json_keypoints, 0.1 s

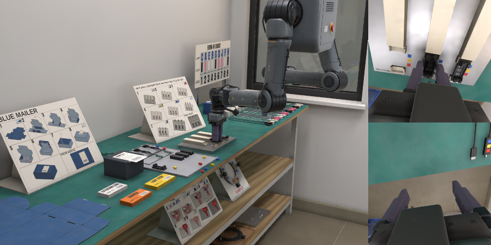R 250 -300 911, 0 0 -100, 0 -100 0, 94. L 372 63 842, 0 0 -100, -1 -100 0, 30. Base. Camera -551 2058 1476, 47 -85 -25, -87 -49 1
{"right": {"points": [250.2, -300.2, 1031.2, 250.2, -243.3, 911.2, 250.2, -357.3, 911.2]}, "left": {"points": [372.2, 62.8, 961.8, 371.9, 37.7, 841.8, 372.3, 87.8, 841.8]}, "base": [0.0, 0.0, 0.000]}

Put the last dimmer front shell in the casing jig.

{"right": {"points": [250.0, -300.2, 1031.4, 250.0, -243.2, 911.4, 250.0, -357.2, 911.4]}, "left": {"points": [374.5, 77.6, 975.0, 374.1, 50.0, 855.0, 374.6, 105.2, 855.0]}}
